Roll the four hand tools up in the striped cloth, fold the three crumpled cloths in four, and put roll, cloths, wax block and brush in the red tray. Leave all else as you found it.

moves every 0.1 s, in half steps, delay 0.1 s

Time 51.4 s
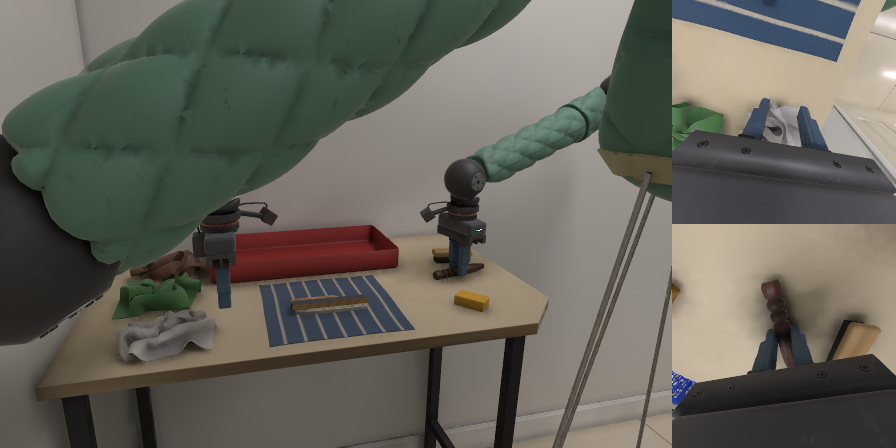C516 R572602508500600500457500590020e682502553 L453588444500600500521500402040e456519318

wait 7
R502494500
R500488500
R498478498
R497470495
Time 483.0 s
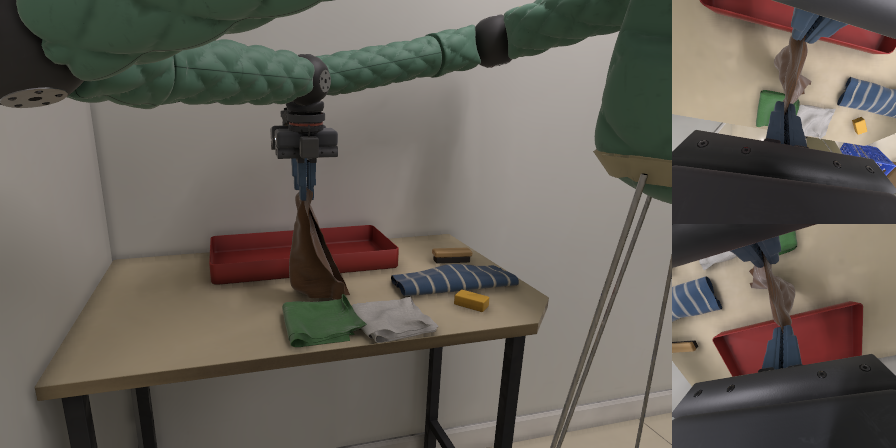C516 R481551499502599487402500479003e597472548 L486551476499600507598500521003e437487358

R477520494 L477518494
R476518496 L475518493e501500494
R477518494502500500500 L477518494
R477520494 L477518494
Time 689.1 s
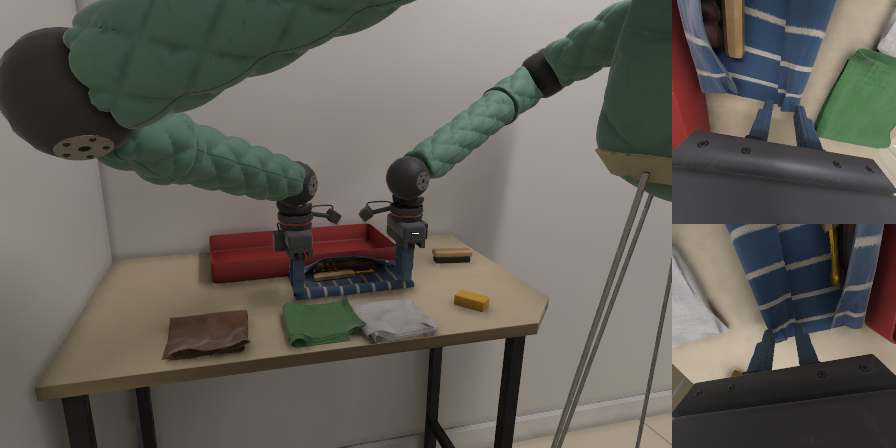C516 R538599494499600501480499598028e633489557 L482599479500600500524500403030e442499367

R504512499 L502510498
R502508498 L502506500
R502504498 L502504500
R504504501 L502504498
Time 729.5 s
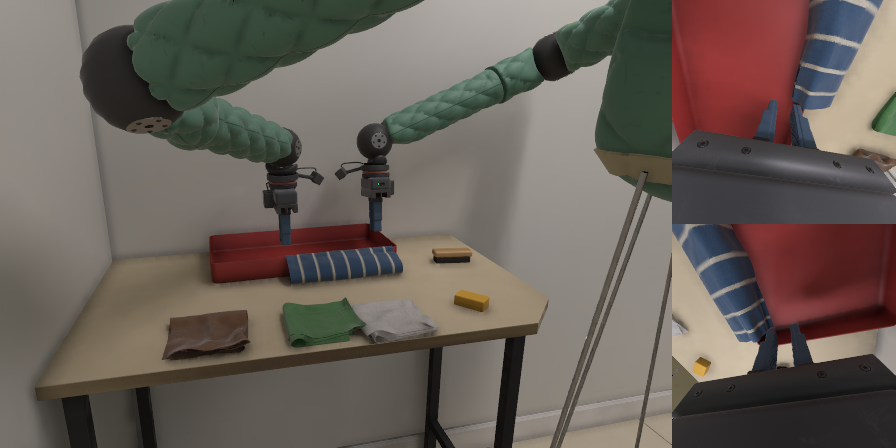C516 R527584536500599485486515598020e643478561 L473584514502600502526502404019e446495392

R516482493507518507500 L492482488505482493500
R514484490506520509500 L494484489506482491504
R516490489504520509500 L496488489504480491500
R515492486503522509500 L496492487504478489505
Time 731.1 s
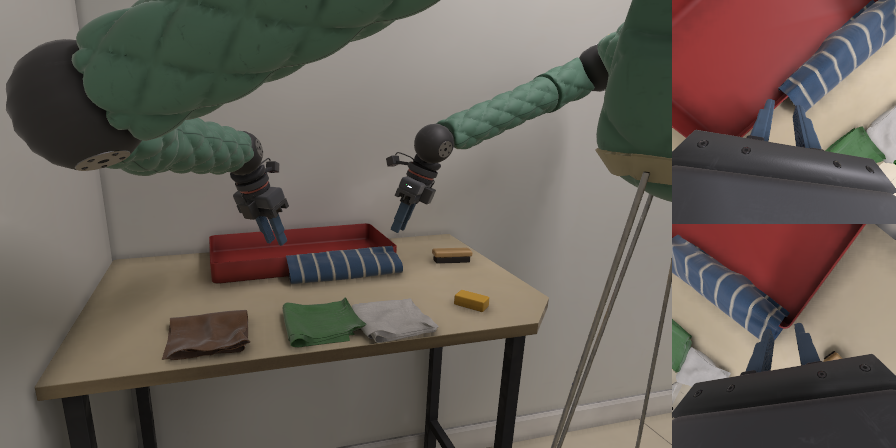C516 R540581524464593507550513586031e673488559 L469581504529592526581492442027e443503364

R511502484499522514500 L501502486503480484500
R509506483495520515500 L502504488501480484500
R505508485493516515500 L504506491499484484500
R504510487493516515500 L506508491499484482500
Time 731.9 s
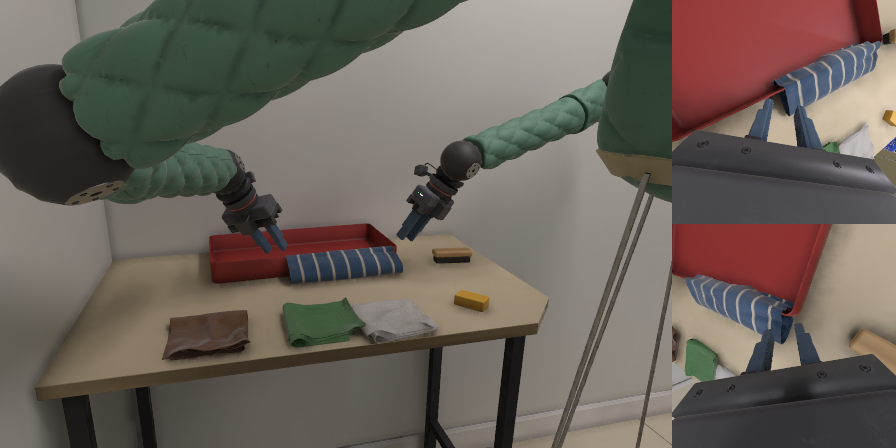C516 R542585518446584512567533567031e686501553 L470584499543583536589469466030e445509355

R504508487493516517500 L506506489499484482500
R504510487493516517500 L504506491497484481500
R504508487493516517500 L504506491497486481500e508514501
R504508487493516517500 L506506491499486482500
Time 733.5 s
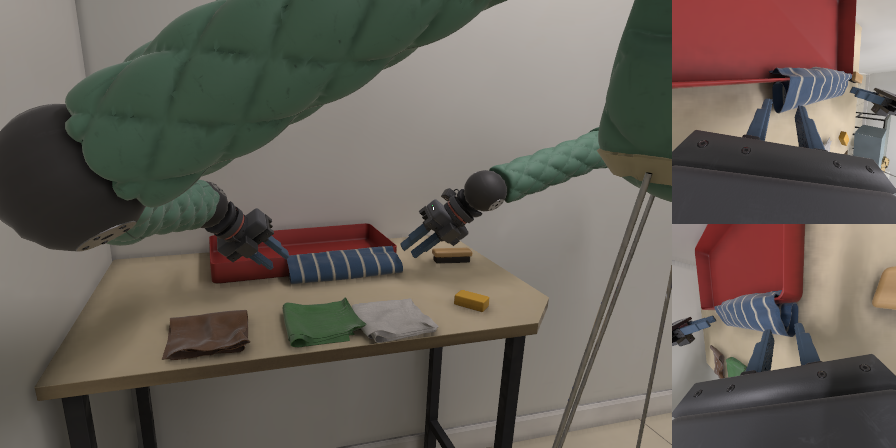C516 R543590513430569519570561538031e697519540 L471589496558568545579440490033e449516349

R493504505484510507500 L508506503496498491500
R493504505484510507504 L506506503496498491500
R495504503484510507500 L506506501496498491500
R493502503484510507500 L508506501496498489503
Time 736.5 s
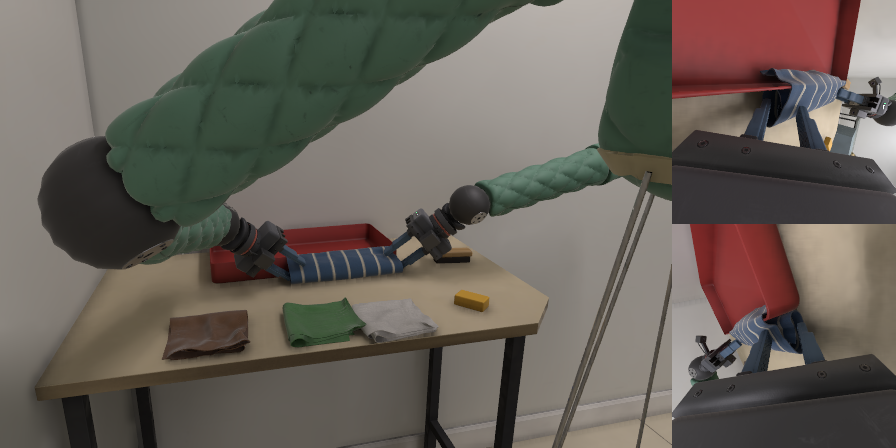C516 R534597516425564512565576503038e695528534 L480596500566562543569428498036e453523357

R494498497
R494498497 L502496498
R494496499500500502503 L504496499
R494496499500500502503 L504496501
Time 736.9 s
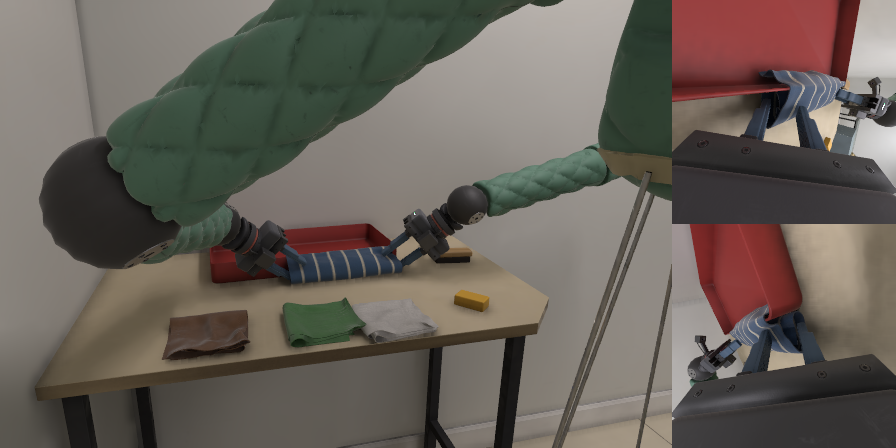C516 R533597516425564512565576503037e694529534 L480596500566562543569428498036e453522357

R494498497500500500500 L504496501
R494498497500500500497
R492498497500500500500 L504496501
R494496499500500500496 L504496501500500500494
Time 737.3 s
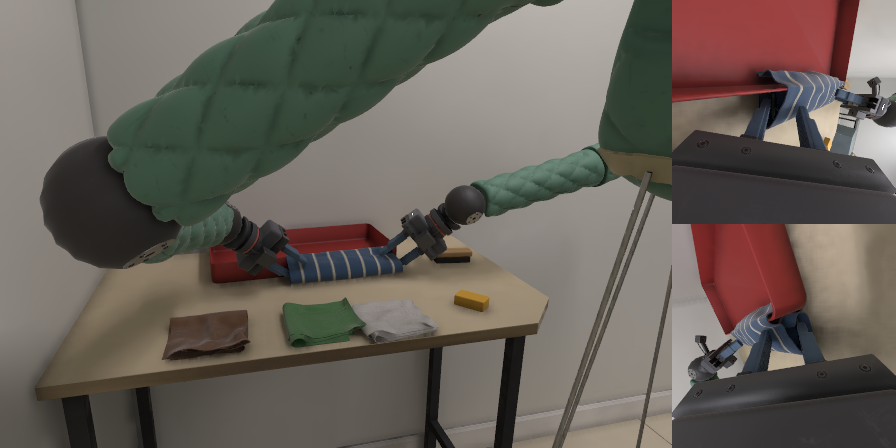C516 R531597516424564512565576503037e692530534 L481596501566562543569428498036e453523357

R498496500
R500496498500500500493 L502494498500500500488
L504494499
R502498498500500500494 L504494499500500500494
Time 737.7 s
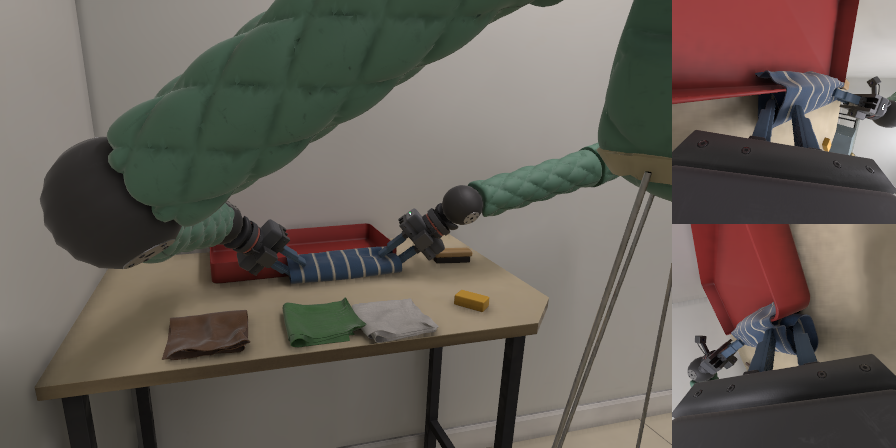C516 R530597515424564512565576503026e692530534 L481595501566562543569427498024e453522357

R502498498
R502496498500500500493 L502494498500500500495
R502496498 L504494499
R504498499500500500493 L504494499500500500493
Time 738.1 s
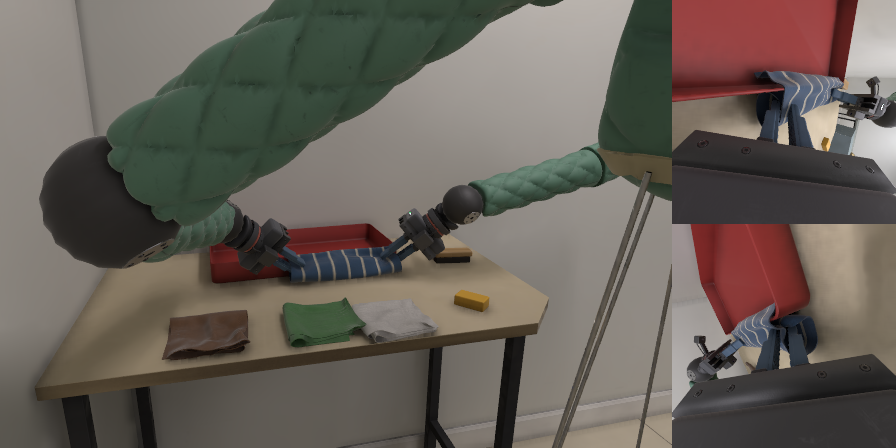C516 R531596515424564512565576503014e692529534 L482595501566561543569427498014e453522357

R504496499500500500493 L504494499500500500493
R502496498 L502494498500500500495
hold
L502496498
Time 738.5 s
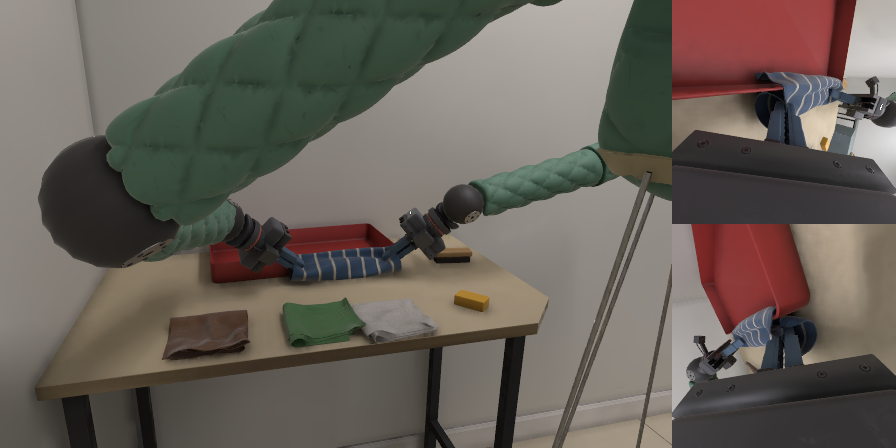C516 R531596515424564512565576503005e692529534 L482594501567561543569427498003e453522357

hold
hold
R502496498
hold
L500496498
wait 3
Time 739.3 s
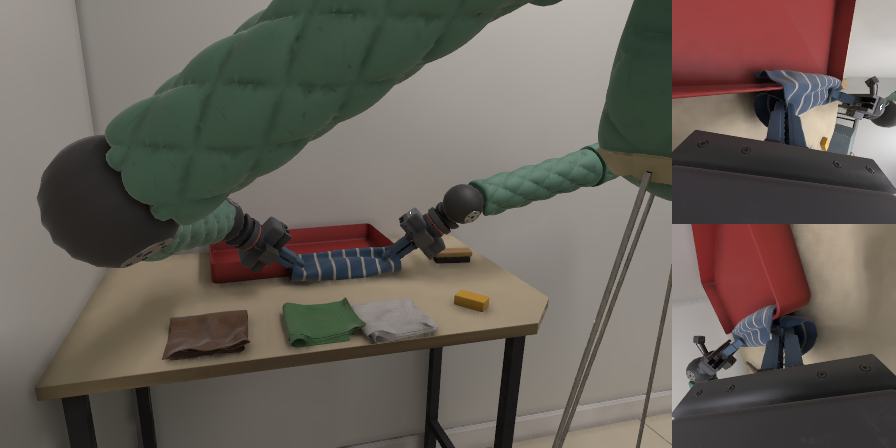C516 R531596515424564512565576503005e692529534 L482594501567561543569427498002e453522356

hold
R502496498 L502496498
R502494498 L502494498
R502492498502498502500 L502492498498502500500
R503490496e492490511 L502492498496502497500
R503490496500498500500e490490512 L502492498
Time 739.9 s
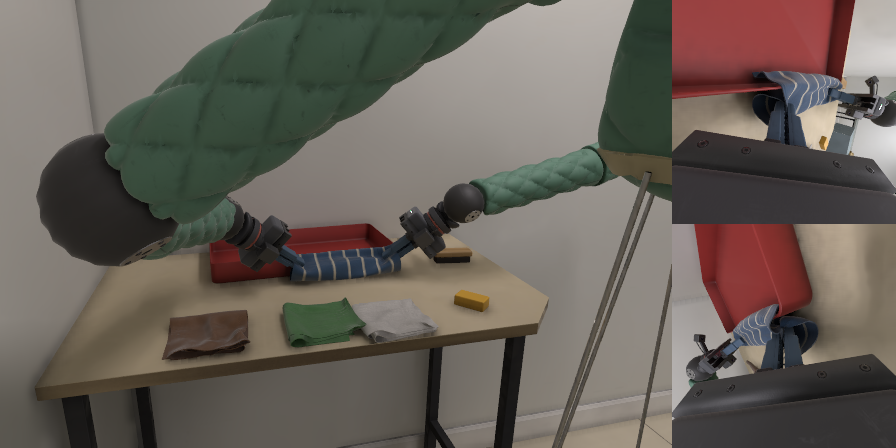C516 R531595515424563512564577504005e692528535 L482593501567561541568427498002e453522357

R501490496500498500500e490492508 L501492496498500498500
R503490494e493494507 L501490496498502500500
R503488496500498502500e493494507 L502490498496502499500
R501490496 L502492498
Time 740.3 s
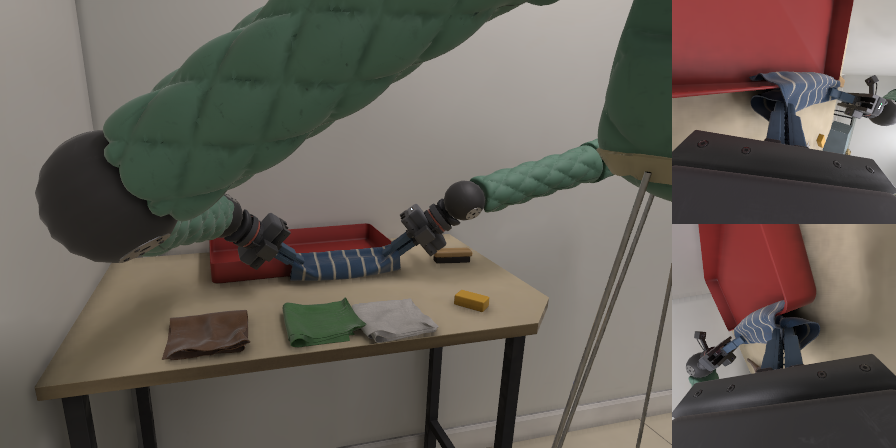C516 R531593514423563510564577505005e693527536 L482592501568561539567426499002e452521358

R501488496500498500500 L503492496498502498500
R503488496500496500500 L503492496498502498500
R503490496 L502492498496500497500
R503490496502498502500 L500490498
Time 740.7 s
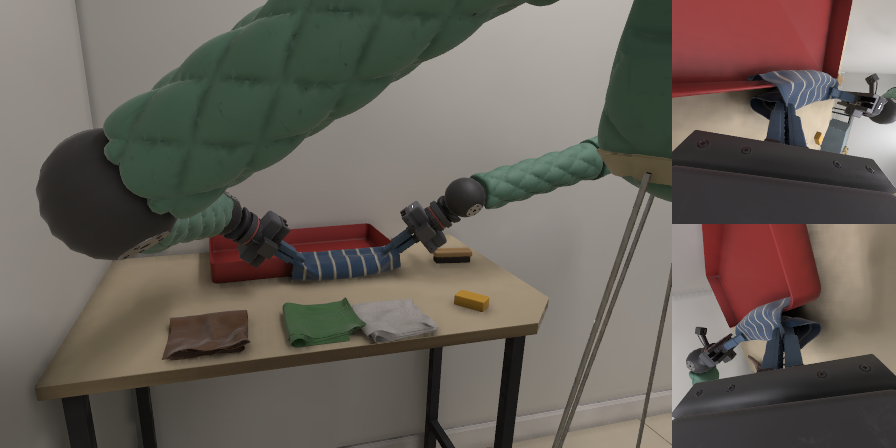C516 R531591514423563509564577506005e693526537 L483591500570561538566425500002e452521358

R503490496 L500490498498502498500
R503490496500498502500 L502490498498502498500
R501488496 L502490498496502499500
R501488496500498500500 L500490498
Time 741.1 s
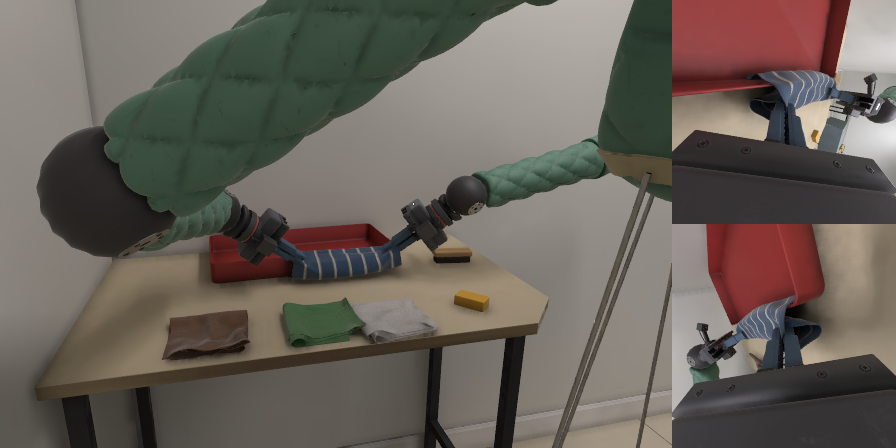C516 R531590513422562508562578507005e693525537 L483589500571561536565424501002e452520359

R503490496500498500500 L500492498498500498500
R503492496500498502500 L503494496498500498500
R503492496 L503494496
L500494498498502500500
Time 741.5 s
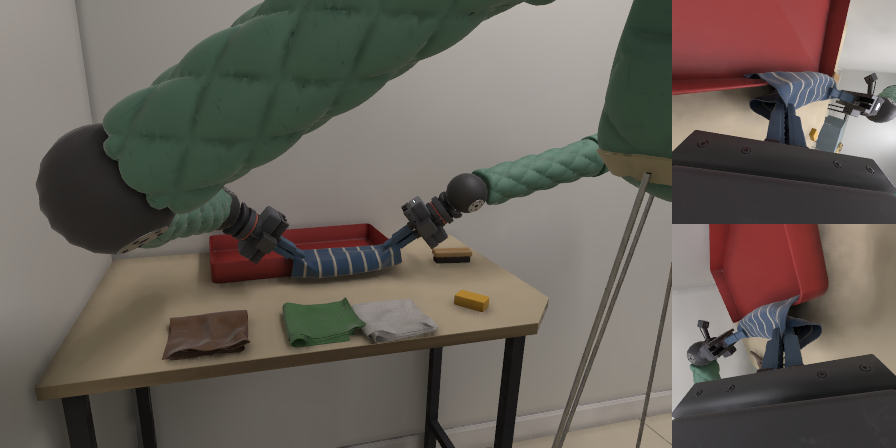C516 R531588513421561507562578508005e694524538 L483589500572560535564423501002e452520359

hold
L500496500500500500500
L502498498
hold
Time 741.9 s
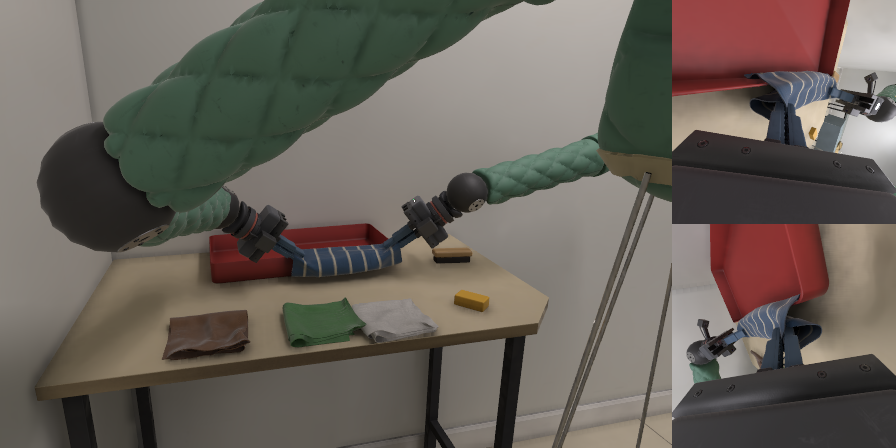C516 R531588513421561507562578508005e694524538 L483588500572560534564423501002e451520360

hold
L500496498
hold
R500496498 L500494498
R500494498 L500492498
R500490498 L500490500
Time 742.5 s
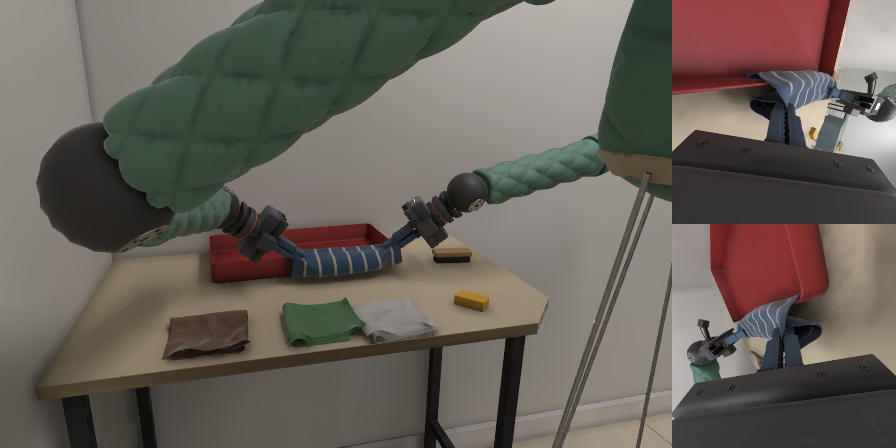C516 R531588513421561507562578508005e694524538 L483588500572560534564423501002e451520359

R502486498 L500486500
R502484498 L500484498
R500484498 L500484498
R500484498 L500484498
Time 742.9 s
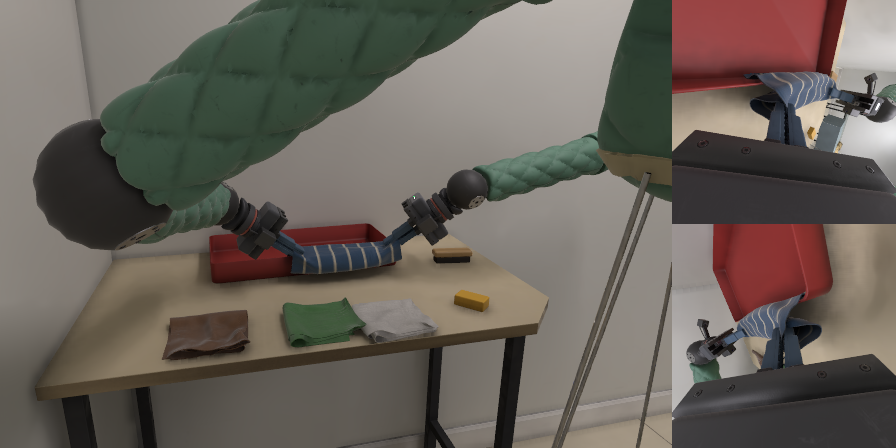C516 R531586513421561507562578508005e694523539 L483586500572561534564423502002e451519359

R500484498 L500484498e498494512
R500486498 L500484498e498494514
R500486498 L500484500
R502486498502498500500 L500484500
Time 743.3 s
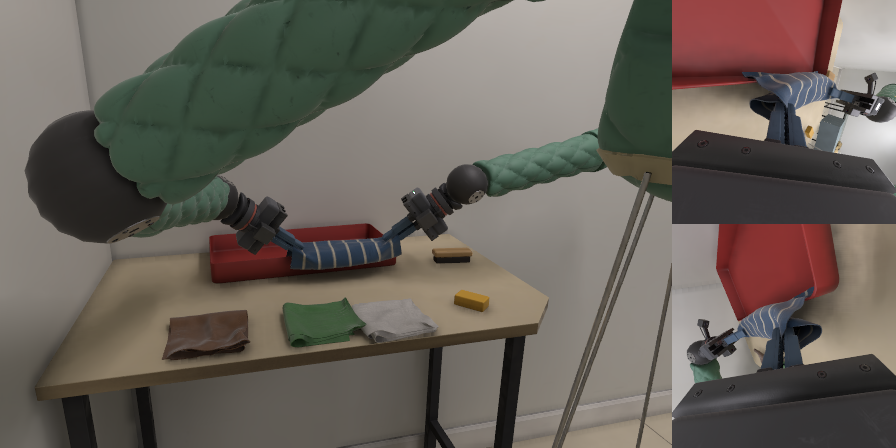C516 R530583513421561507562578508005e693522539 L482583500572561534564423501002e450517359

R502484498 L500484500
R500486498502496498500 L500486500
R500486500502494498500 L500486502500502502500
R500484502504494499500e484476520 L500484502
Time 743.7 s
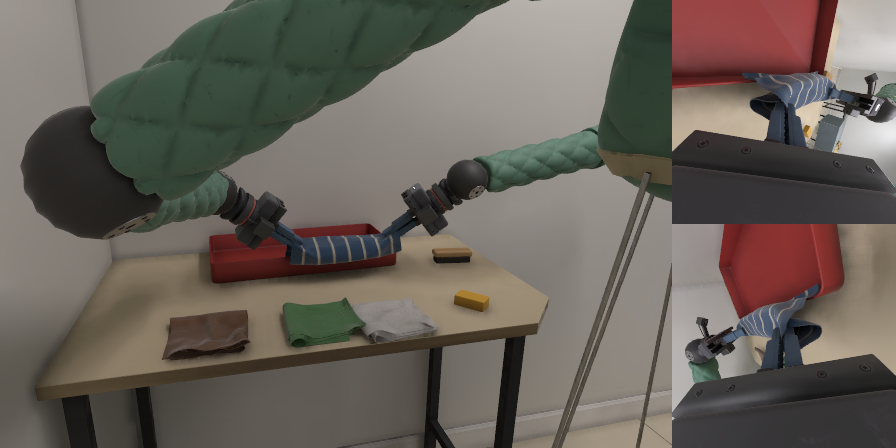C516 R530580513422562506562578510005e693520541 L482581500572561534564423501002e449516359

R502486502504494499500 L502484502500502502500
R500486502504494499500 L500486500
R500486500502494498500 L500484500500502502500
R500486500502494498500 L500484502
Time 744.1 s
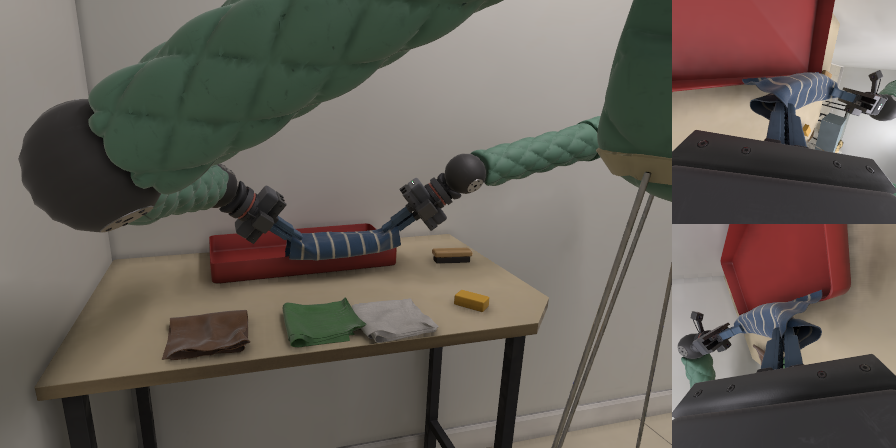C516 R530578513422562504562577515005e692516543 L482578501572562533565424501002e449515359

R500484502504494499500 L499484504500500502500
R500486500504494499500 L499486504500500502500
R500488502502496498500 L497486504
R499490504 L497490504
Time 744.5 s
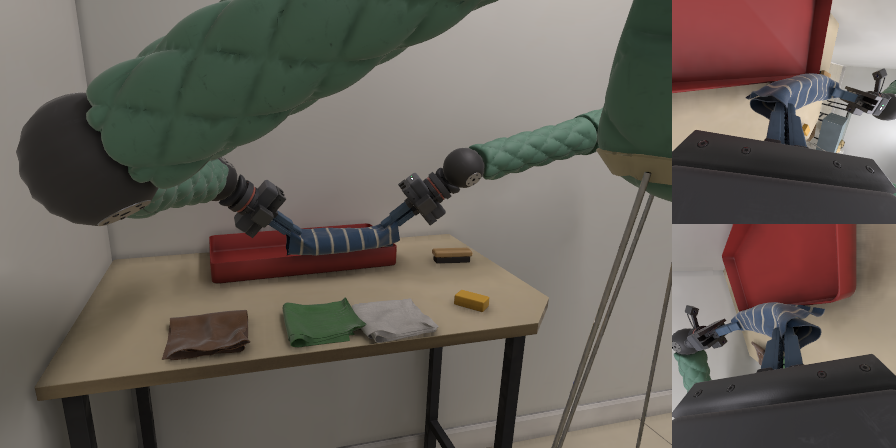C516 R529575514422563502562576520005e691512546 L481575502571563532566425501002e448513361

R499492506 L499492506
R499492506 L499492506
R499492506 L499492506
R499492506 L499492506
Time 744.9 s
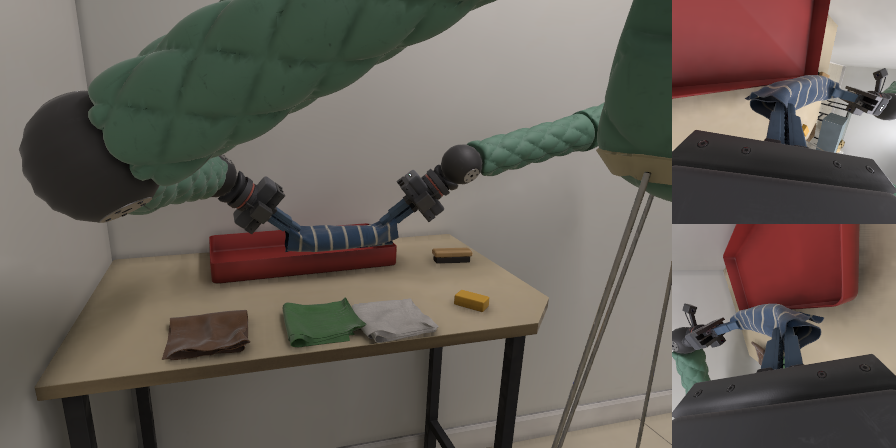C516 R529574516423563502562575520005e690511547 L480574504571563532566425501002e448513362

R499492506 L499492508
R499492506 L497492508
R499492506 L497492506
R499494506 L497492506
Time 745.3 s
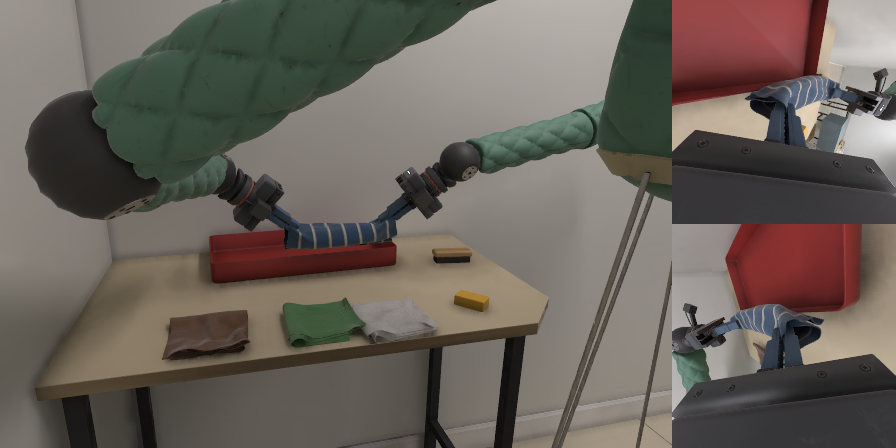C516 R528573517423563502562575520005e690510548 L480573506571563532566425501002e448513364

R499494504 L499492504
L500494502
hold
hold
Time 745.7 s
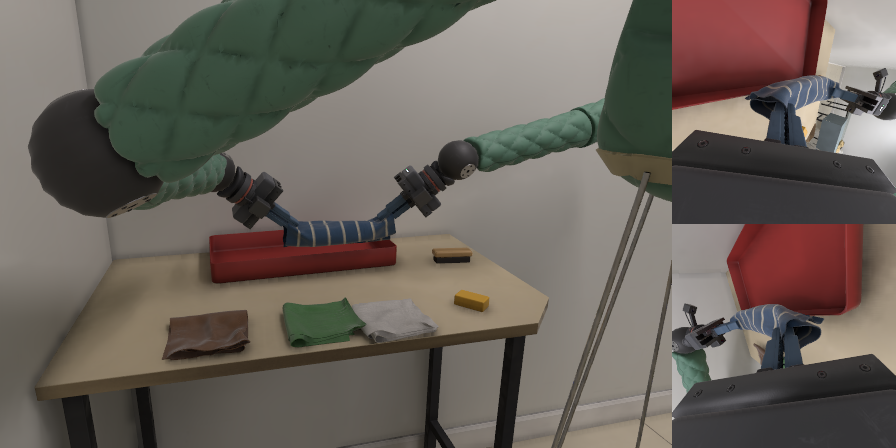C516 R528573518423563502562575520005e690509548 L479573507571563532566425501002e448513365

hold
R500498502500498500500 L500498502500502500500
R499498506 L499498504498502502500
R498498510498496498500 L499498508496502501500
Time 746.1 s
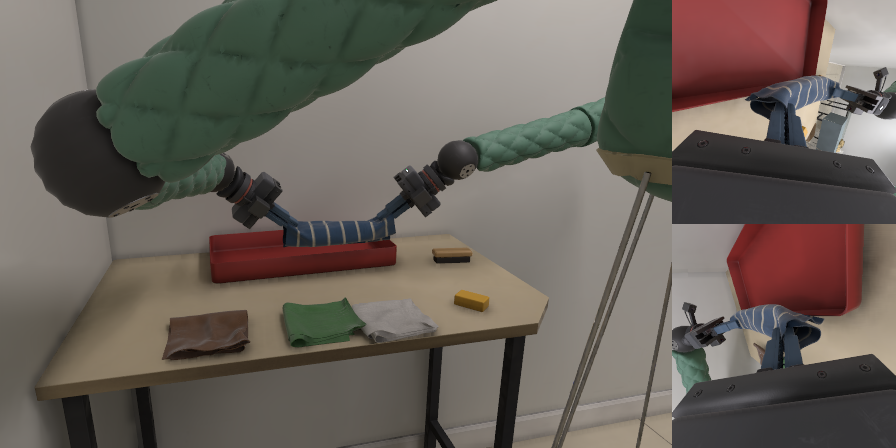C516 R527573519423563501562575521005e689508548 L479573507571563531566425501002e448512366

R498498510496496497500 L498498512494502499500e503496537
R496500511496496499500e478472518 L496498511494500499500
R496500513496496499500e479474516 L494498511494500501500
R498498512498496498500 L496498511494502501500
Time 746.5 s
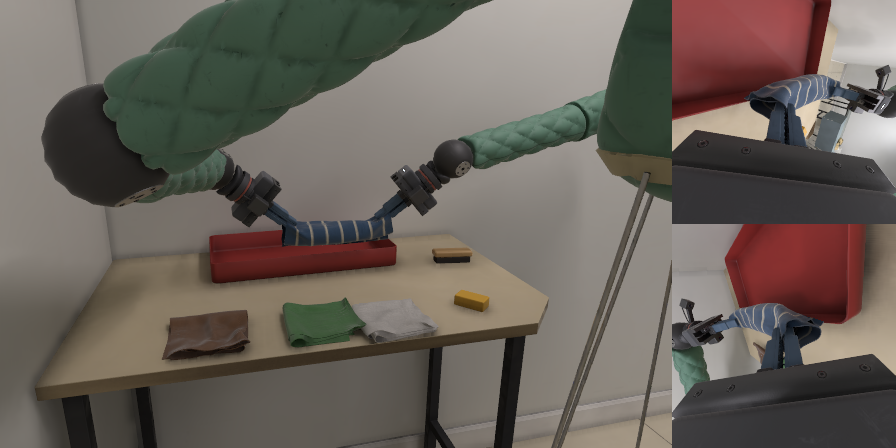C516 R526573522423564497562575521005e687503551 L478573510572564527566425503002e448511371

R498498512498496498500 L496498511
R498498512496494499500 L496498511496502499500
R496498511496494499500 L494498511494502499500
R496502511496496497500 L496500511494502501500
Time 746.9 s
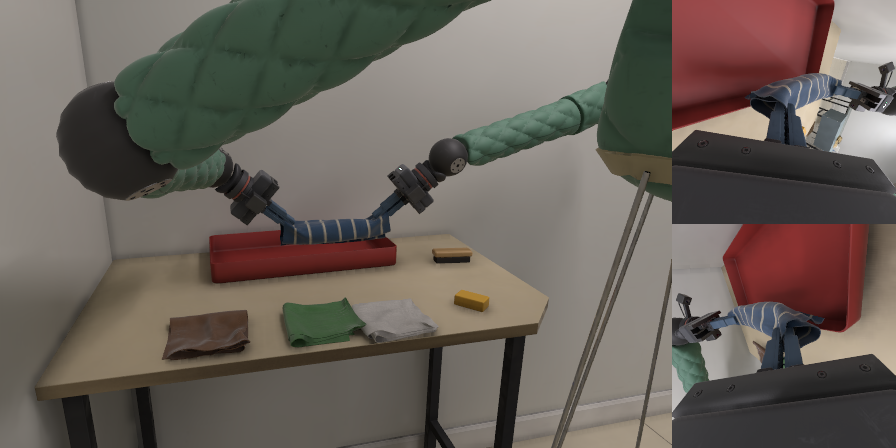C516 R525573526424565492562575521005e685499554 L477573513572565523566425505002e449511376

R496504511494498497500 L496504509494500501500
R496504509494500497500 L497506508494500501500
R499506508494500497500 L497508508494500501500
R499508506494500497500 L499508508494500501500
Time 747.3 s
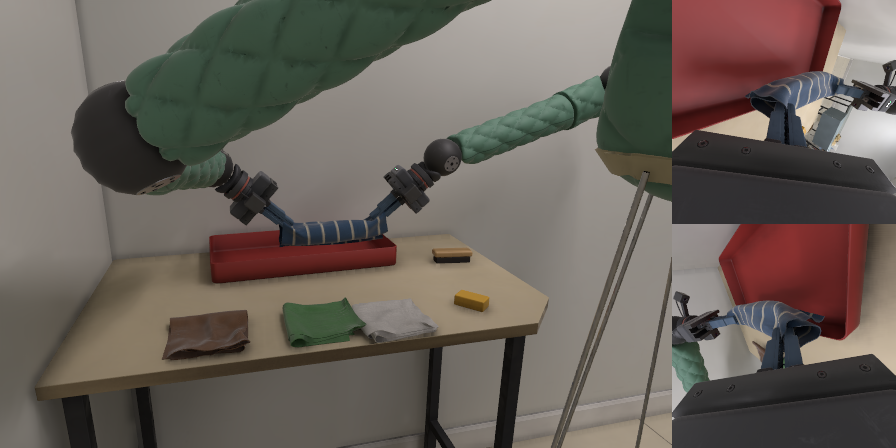C516 R524575528426566489564575519005e682495556 L476575516572566520566425509002e450510381

R499510506494500499500 L499508508492500499500
R497510506494500499500 L497508508492500499500
R497508506494500497500e467476514 L497508508494500501500
R499506506494500497500e465474514 L497508506494500501500
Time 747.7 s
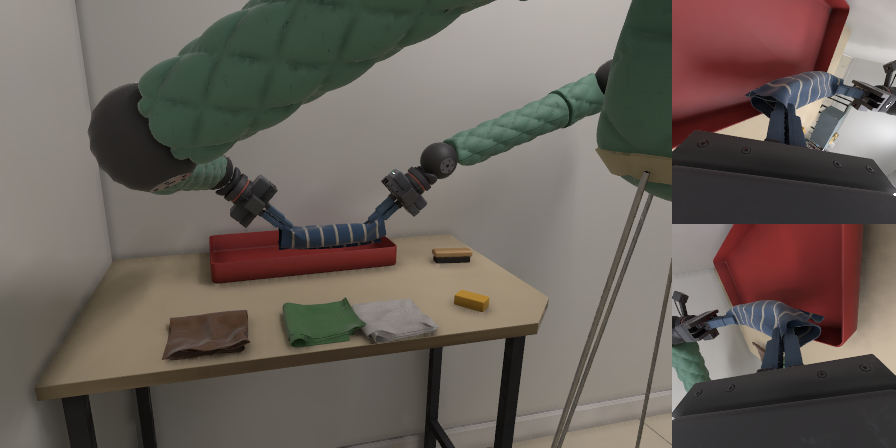C516 R523578530427567486565574515005e679492557 L475578518573567516566426513002e451511386

R499508504494500497500e472484509 L497506504494498501500
R500508502494500497500e470484509 L499506504496498501500
R500508500 L499508504496500499500
R500508502496500497500 L499508504496500499500
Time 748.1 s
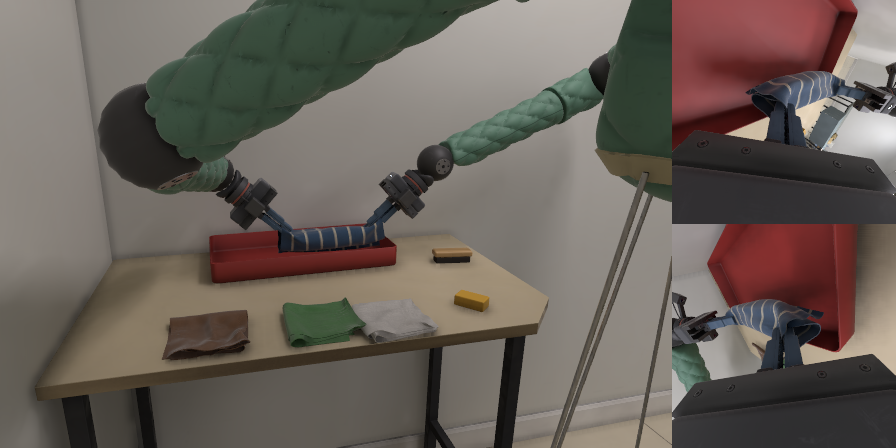C516 R523580532428567484566574512005e677490558 L475581520573567514566426516002e452511389

R500510502496500497500 L500508502496500501500
R500506502496500497500 L500508502496500501500
R502508500496500497500 L499508504494500501500
R500506502496500499500 L499506504
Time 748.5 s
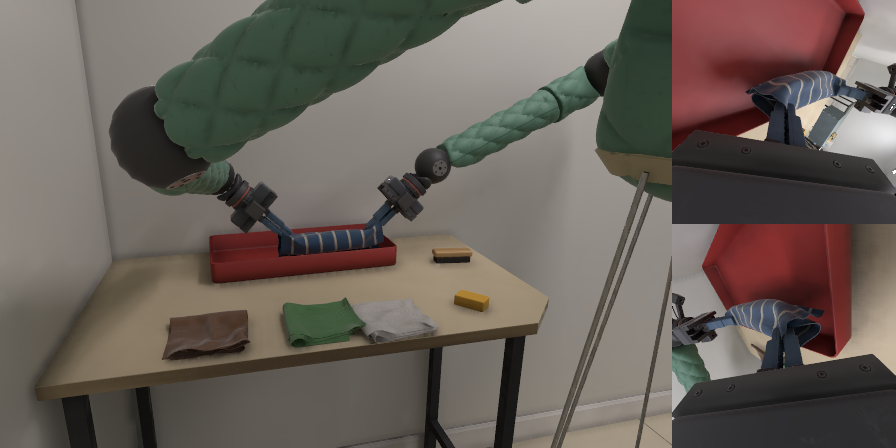C516 R523583533429568481568573510005e674488559 L474583521572568511566427519002e454511393

R500506502496500499500 L499504504496500499500
R500504500496500497500 L499504504496500499500
R498502500496500497500 L499502504496500501500
R498500502494500497500 L499502504494500501500
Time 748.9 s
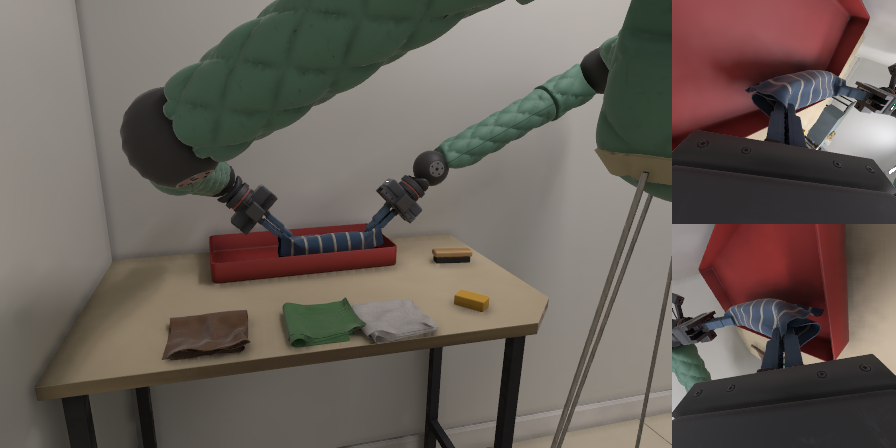C516 R522585535430568479569572508005e672486560 L474585522572569509566428521002e455512396

R499502504e473494503 L497502504
R499502504496500497500 L499502506496500501500
R500502502496500497500 L499502506496500501500
R500500502496500497500 L499500506496500501500
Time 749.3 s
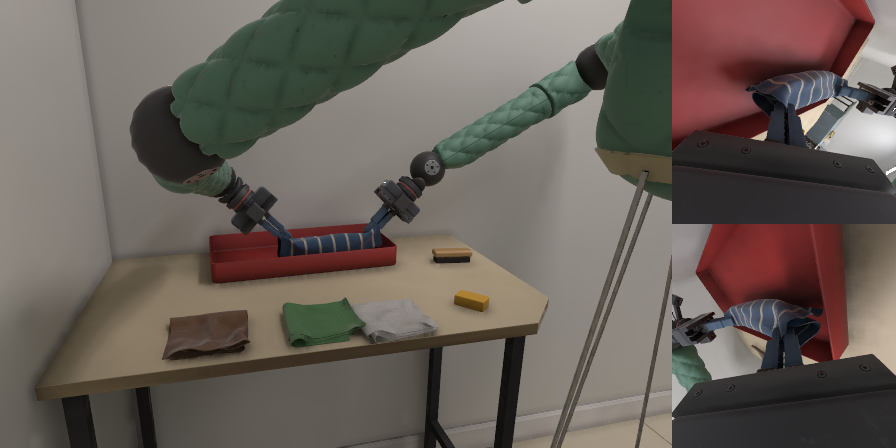C516 R522586537431569477570571505005e669484560 L474586524572569506566429524002e457511400

R499500504496500499500 L497498506496500499500
R499498504496500499500 L499498508496500499500
R499498506 L499500508496500501500
R499498506498500498500 L499498506496500501500
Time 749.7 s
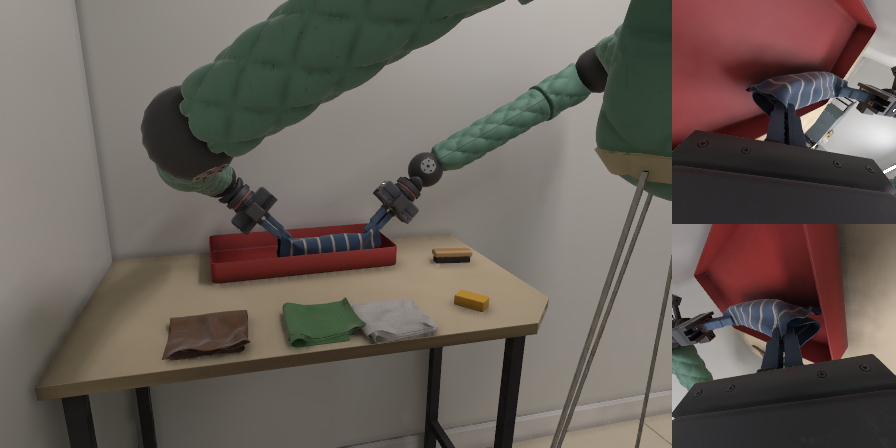C516 R522586538432569474570571503005e670486560 L473587526572569504566430526002e458511404

R499500506496500497500 L497498506
R499498506496500497500 L499498506498500500500
R499496506 L499498506496500501500
R499498506498500500500 L497498506496500501500
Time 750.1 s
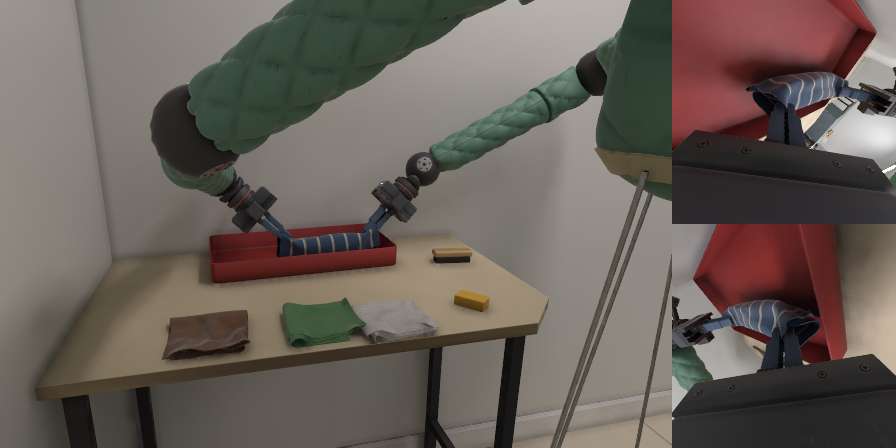C516 R521587541433569473572570502005e670488559 L473587528572569502566430528002e460510407

R497498506496500497500 L497498506496500499500
R499498504 L499498504
R498496502 L499498504498500502500
R500496498500500500500
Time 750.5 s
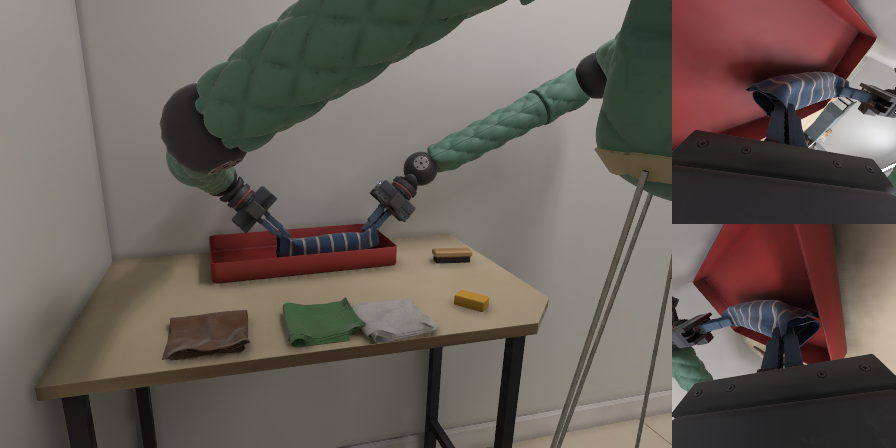C516 R521588542434569471572569500005e670489559 L473587530572569500566431529002e461510411

hold
hold
hold
hold
hold
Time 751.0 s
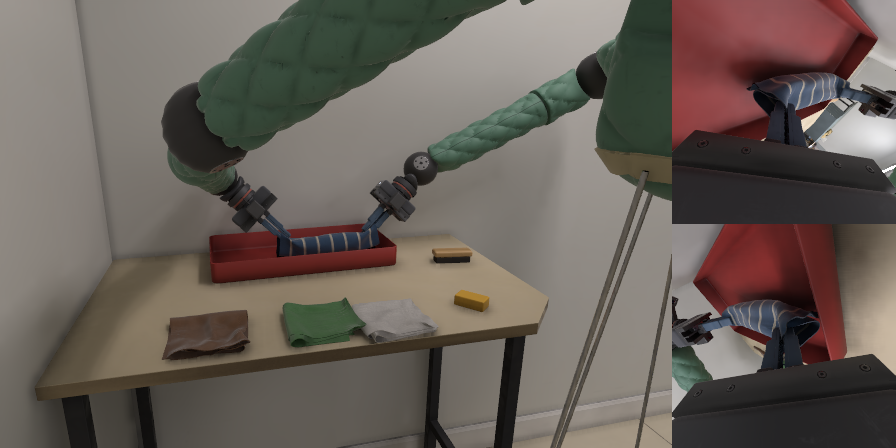C516 R521587542434569471572569500005e670490559 L473587530572570500566431529002e461510411

R498496498
R499496496 L499496496
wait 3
R498496498
R498498500 L500498500
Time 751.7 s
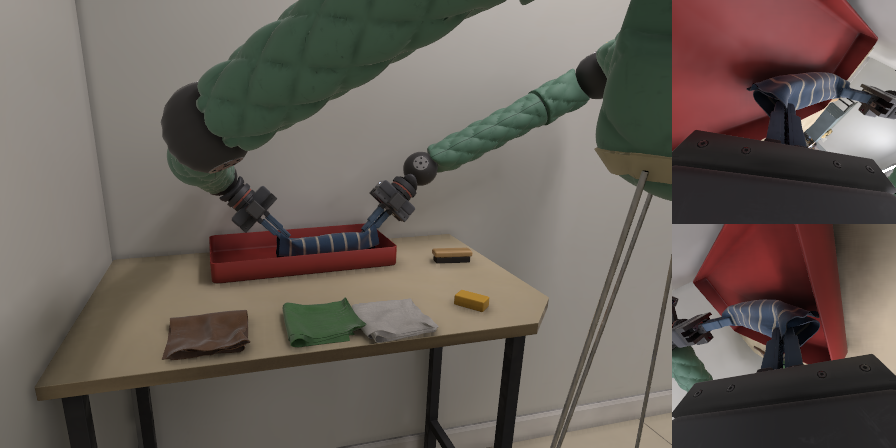C516 R521587542434569471572569500005e670490559 L472587530572570500567431529002e461510411

R500498502 L498500502502500500500
R499500504e486512498 L497500504
R499500504502500500500 L499500504e520498536
R498498502 L499500504
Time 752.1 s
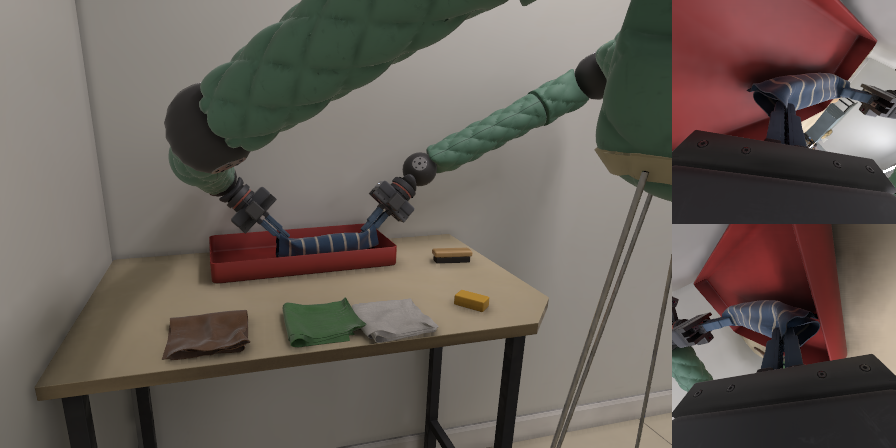C516 R520588544434569471572569501005e669490559 L472588531572570501567431529002e462510412

R500498502 L499498504502500500500
R499500504502500500500 L502500502
R499500504 L499500504502500500500
R497500504502500498500 L497500504
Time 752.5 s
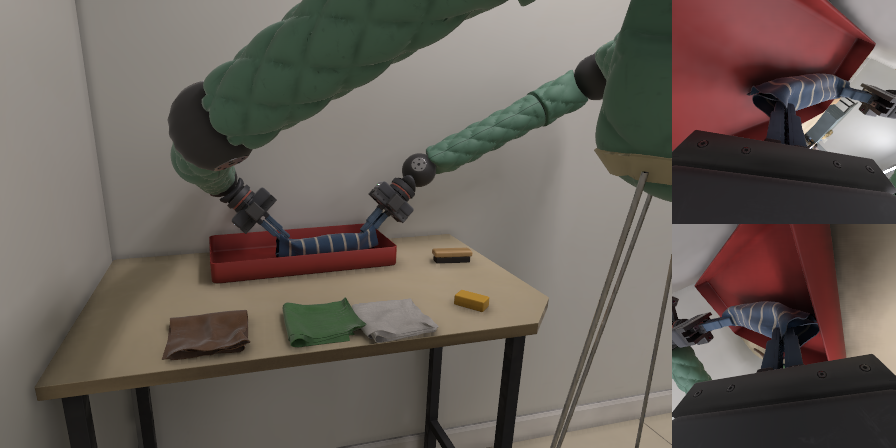C516 R520589545434569472572569501005e669490559 L472589533572570501567431528002e463510414

R497500504 L499500504502500500500
R499500504502500500500 L499500504502500502500
R499500504504500501500 L497500504502500502500
R499498504504500499500 L497500504504500503500
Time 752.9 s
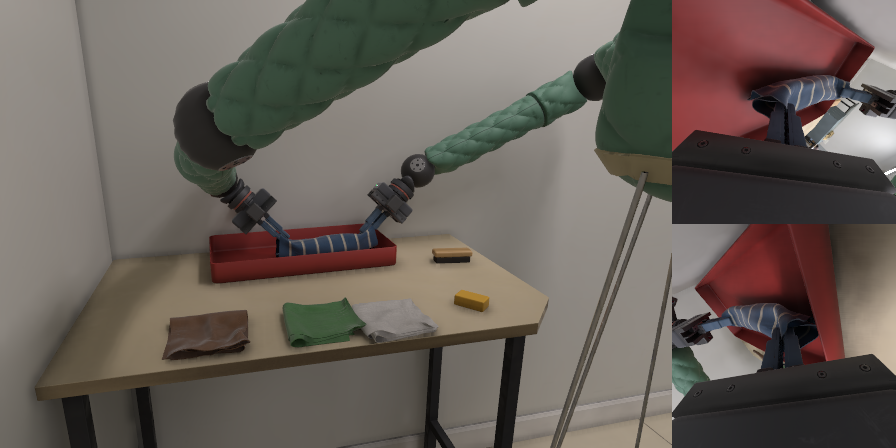C516 R520590547434570473572569503005e668491559 L471590534571570502567431527002e464510416

R499498504 L499500504
R499500506502500498500 L499500504
R499500504504500499500 L499500504502500502500
R497500504 L499500504504500503500
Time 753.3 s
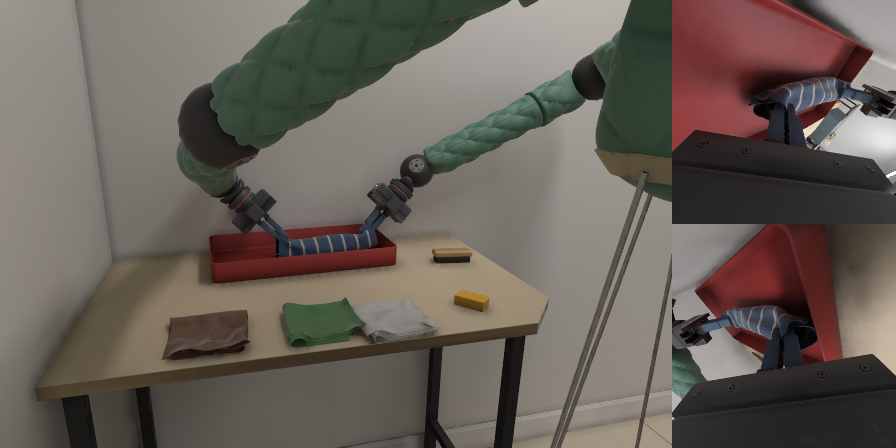C516 R519590548435571474573568504005e667490559 L471591536570571503568432526002e465510417

R497500504504500499500 L499500504504500503500
R500500502504500499500 L499502504504500503500
R500500502504500501500 L498500502
R500502502504500501500 L498500502504500501500
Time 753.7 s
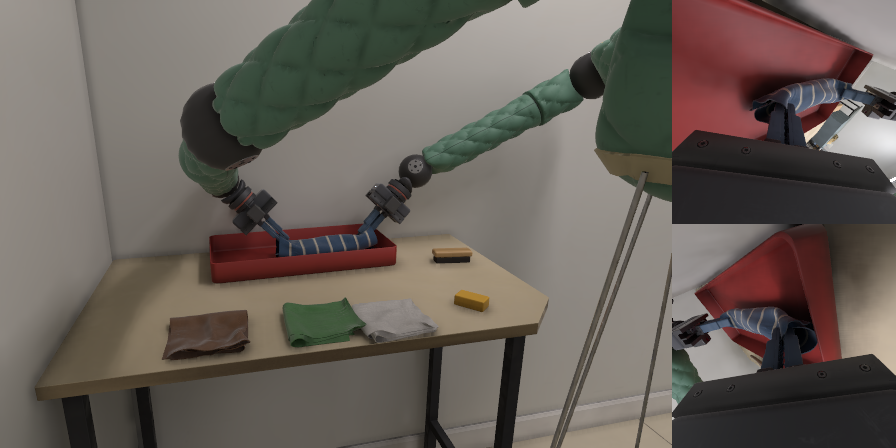C516 R519591550435572476573568506004e666490559 L471592537569572504569432524002e465510418

R499500504504500499500 L500500502504500503500
R499500504504500499500 L500502502504500503500
R500500502504500499500 L498500502
L500500500502500500500
